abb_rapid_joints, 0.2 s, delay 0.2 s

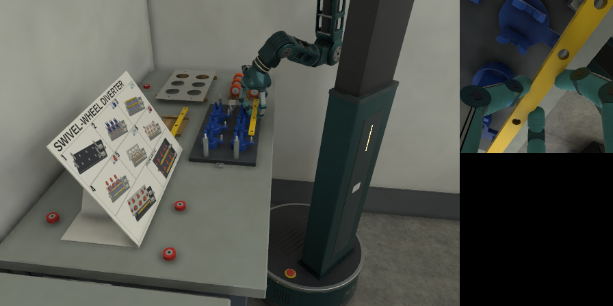R joints -91 -16 128 -29 -85 -136, 130 243 84, 0 -1 -100, -74 -67 0, 31, tips 0 -14 154, 24 14 153, -24 14 153. Torso joints 811. Base. Camera -655 1026 632, 64 -54 -55, -65 -76 1
MoveAbsJ [-91.0,-15.6,128.1,-29.2,-84.6,-136.1], vmax, fine, tool0;
g_MoveTo 30.5;
Set_thumb [0.0,-14.5,154.5];
Set_index [24.3,14.0,153.0];
Set_middle [-24.4,14.1,152.7];
Set_torso [810.5];
Set_base [0.0,0.0,0.0];

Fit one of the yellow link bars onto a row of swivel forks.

MoveAbsJ [-90.3,-16.2,127.2,-28.8,-82.5,-135.6], vmax, fine, tool0;
g_MoveTo 15.7;
Set_thumb [0.0,9.2,141.1];
Set_index [21.6,12.6,152.1];
Set_middle [-20.4,13.1,151.7];
